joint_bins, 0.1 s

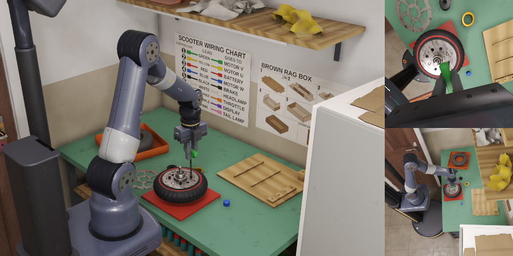R joints -11 29 100 0 51 -70, 448 76 183, 1 0 -100, 99 -15 1, 15. Torso joints 552. Base. Camera -595 -1011 1060, 62 64 -45, 72 -70 -1

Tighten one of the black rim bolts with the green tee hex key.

128 127 129 129 127 172 0 128 128 128 128
